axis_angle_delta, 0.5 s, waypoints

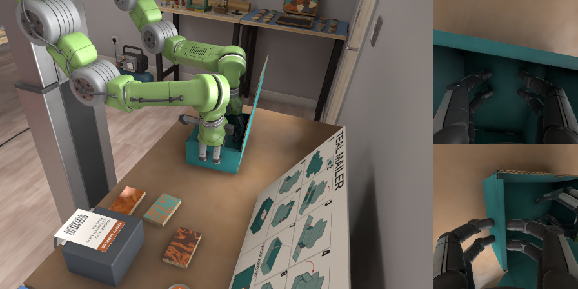R 498 -103 66, -4 43 -90, -8 90 43, 16, tips 18 -24 133, 18 8 125, -18 7 125, -18 -26 140. L 482 50 20, 0 0 -100, 97 25 0, 43, tips 18 28 147, 18 -31 147, -18 -29 147, -18 31 147. Base. Camera 709 -792 593, -24 78 -58, 94 33 6

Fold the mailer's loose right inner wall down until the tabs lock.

right position: 0.5 0.4 0.1; rotation: -0.97 -0.23 0.02 2.4; gripper: 1.7; thumb: 0.0 -0.2 0.9; index: 0.0 -0.1 0.1; middle: 0.0 0.1 0.0; ring: 0.0 -0.2 0.7
left position: -0.4 0.1 -1.2; rotation: 0.81 0.37 0.44 0.9; gripper: 4.4; thumb: 0.0 0.0 0.0; index: 0.0 0.0 0.1; middle: 0.0 -0.5 0.2; ring: 0.0 0.0 0.1
base: 0.0 0.0 0.0
